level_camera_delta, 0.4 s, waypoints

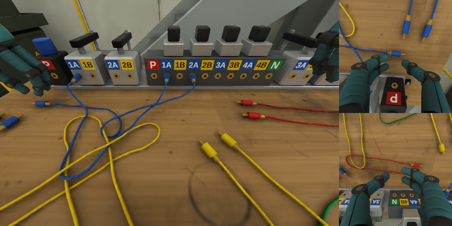R 277 80 190, 0 100 -1, -100 0 -6, 25, tips 0 -22 146, 12 21 146, -12 21 147. L -327 151 250, 3 100 5, -100 3 2, 27, tips 0 22 145, 12 -22 147, -12 -22 146. Base. Head 0 43. Camera 202, 0 68 73, 100 0 0

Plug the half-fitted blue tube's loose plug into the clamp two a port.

R500500500500500500501t500500500i500500500m500500500 L503496498495442500498t500499500i500501500m500501500 E500500
